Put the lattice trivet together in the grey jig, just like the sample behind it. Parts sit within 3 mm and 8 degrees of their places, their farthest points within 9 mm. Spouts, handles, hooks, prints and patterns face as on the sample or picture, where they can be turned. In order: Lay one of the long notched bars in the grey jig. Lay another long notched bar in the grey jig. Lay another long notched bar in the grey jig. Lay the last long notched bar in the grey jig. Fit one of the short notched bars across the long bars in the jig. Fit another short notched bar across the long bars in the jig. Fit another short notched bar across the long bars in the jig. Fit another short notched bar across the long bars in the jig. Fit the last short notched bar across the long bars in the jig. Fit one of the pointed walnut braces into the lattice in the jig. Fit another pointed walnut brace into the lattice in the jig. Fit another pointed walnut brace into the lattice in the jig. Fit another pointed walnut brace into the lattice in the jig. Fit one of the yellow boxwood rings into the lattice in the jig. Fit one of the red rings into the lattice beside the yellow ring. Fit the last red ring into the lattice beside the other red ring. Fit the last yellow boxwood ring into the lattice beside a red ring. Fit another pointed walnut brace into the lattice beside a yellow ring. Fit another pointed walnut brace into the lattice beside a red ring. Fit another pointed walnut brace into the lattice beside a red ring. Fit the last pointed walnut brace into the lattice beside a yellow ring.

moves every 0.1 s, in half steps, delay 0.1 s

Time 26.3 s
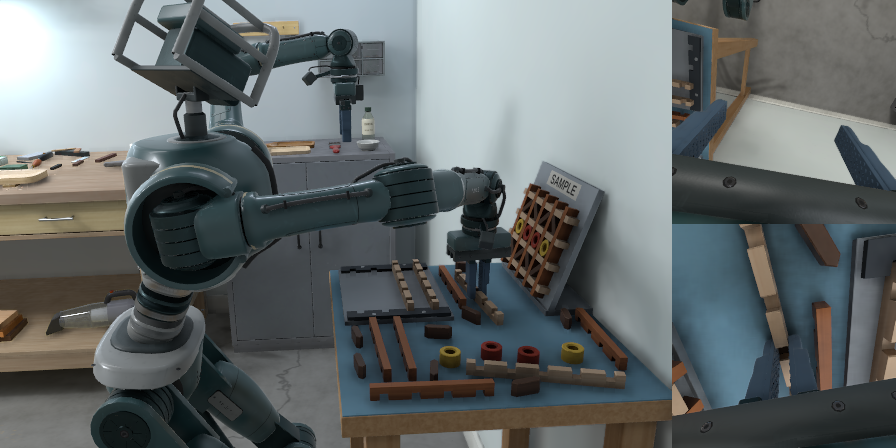C518 R565625514500600500401500486011e522556453 L504563606499600500497500600110e433520623

R438434512500506513500e493458491
R411454517498508516500e494470487
R397480521498506516500e497482490
R390496523498506516500e498488493
R389500524498506516500e499492497
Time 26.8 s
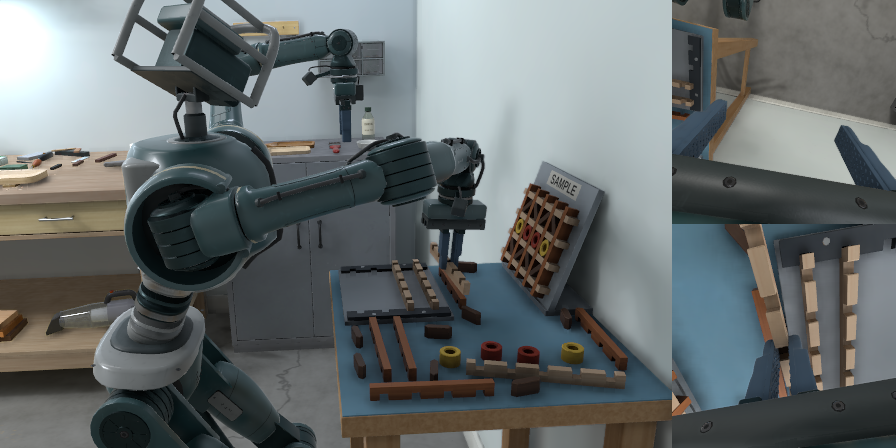C518 R545613518489599499401489490011e520549450 L504563606499600500497500600110e433520623

R392506523497506516500e499496504
R395516522497506516500e501506509
R417532517497506514500e503514510
R447542513500504513500e506524508
R475536506e504520506
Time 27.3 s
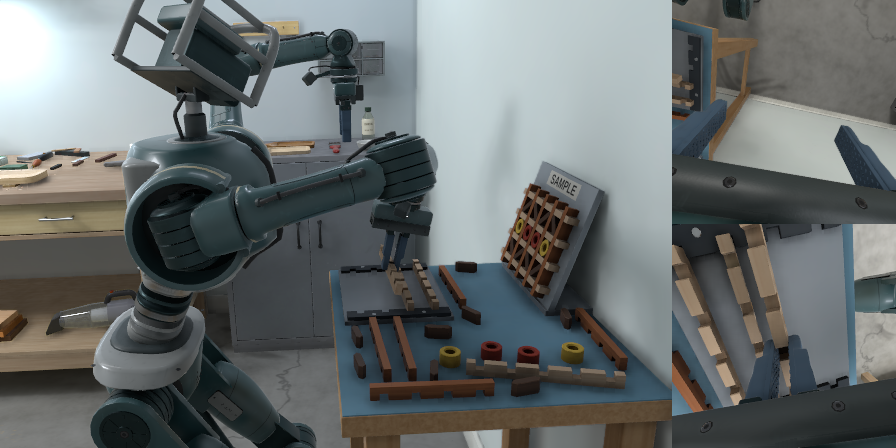C518 R520617523477597498403477496011e521551452 L504563606499600500497500600110e433520623

R489524500
R496512499
R500506500
hold
hold
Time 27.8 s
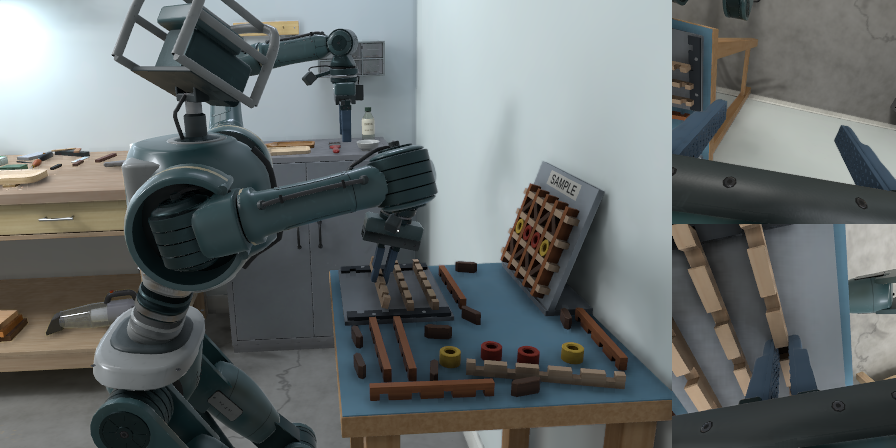C518 R518622524475597498403474496011e521552452 L504563606499600500497500600110e433520623

R500500500
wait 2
R500502500
R502506501500502500500
R501506503
R501506503
R501504503
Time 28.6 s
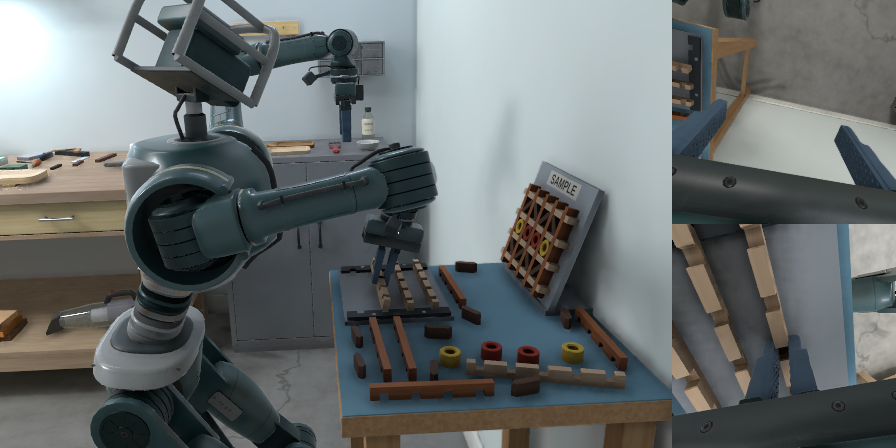C518 R518623524475597499403475497011e521553453 L504563606499600500497500600110e433520623

R501502503
R501500503
hold
R502502501501500498500
R504502501502500494500
R504504501502500484500
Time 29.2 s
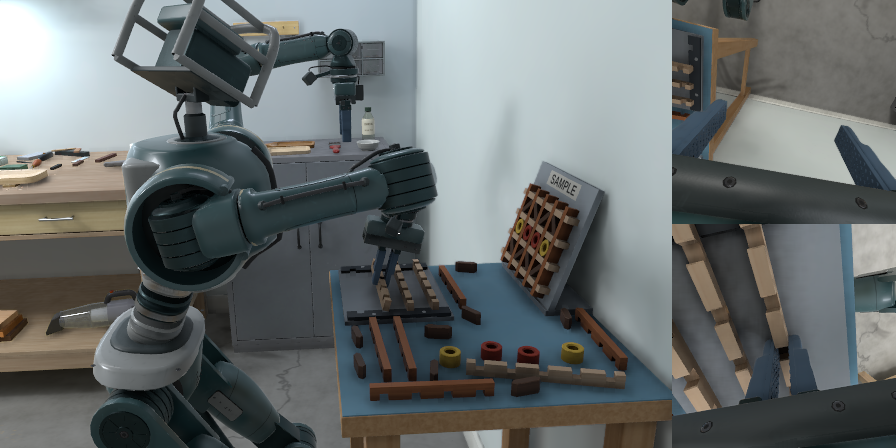C518 R518624524475597499403475497011e521553453 L504563606499600500497500600110e433520623

R501504503501500473500
R501506503502500469500
R501506503502500469500
R501506503502500477500e492472506
hold
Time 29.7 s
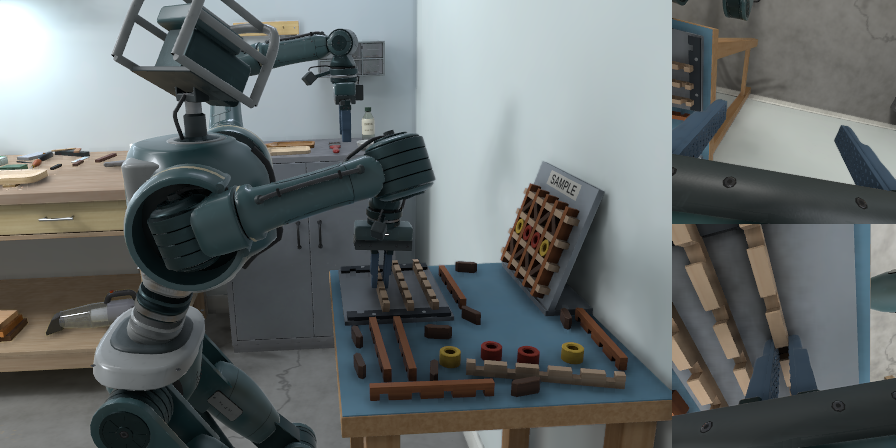C518 R518625524498600500400498497011e519546453 L504562606499600500497500600110e433520623

hold
R500500500
hold
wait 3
R500500500500500500510
hold
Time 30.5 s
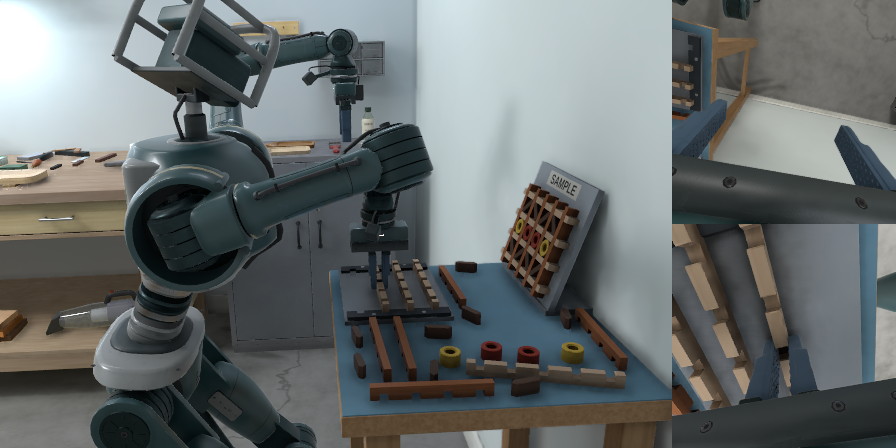C518 R518625524500600500400500497011e519546454 L504563606499600500497500600110e433520623

hold
hold
hold
hold
R502474501
R505446498500498500500
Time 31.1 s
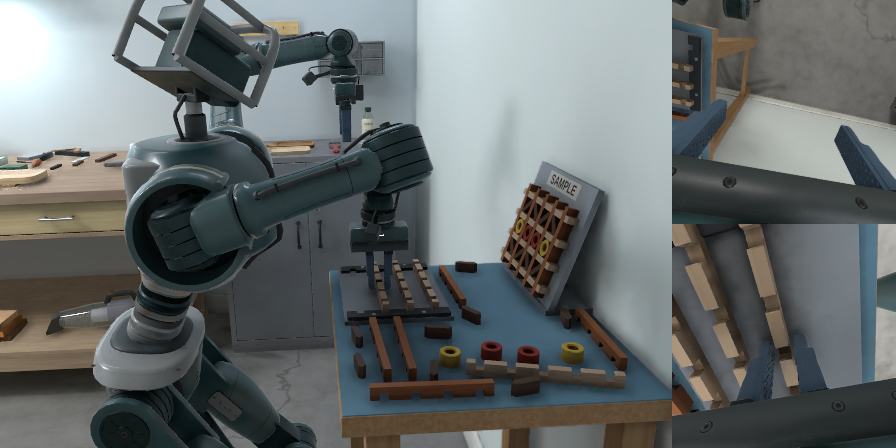C518 R518624524500600500400500497021e519545453 L504563606499600500497500600110e433520623

R517432476500486500500
R532438452500470500500
R546458429500462500500e492488427
R555478418500462500500
R557494412497464501500
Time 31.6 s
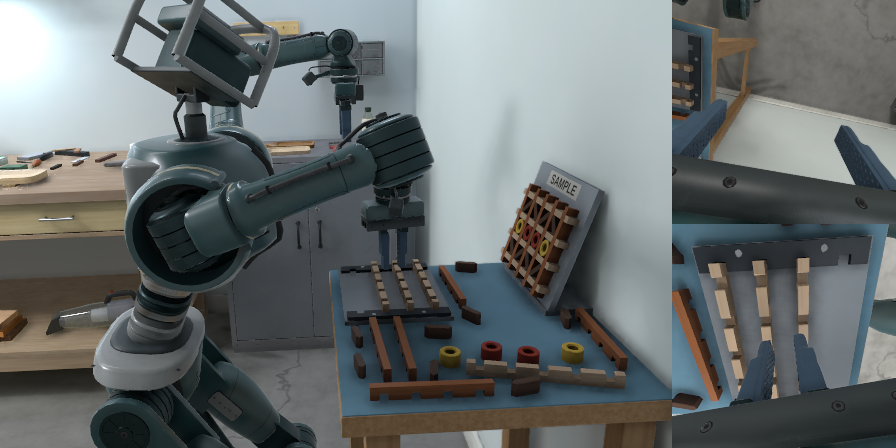C518 R527611512500600500404500473021e517541438 L504563606499600500497500600110e433520623

R560498409498462499500
R559500411500462500500e486516427
R557500410500462500500e484516433
R557500412498462499500e482516438
R557500412498462499500e481516445
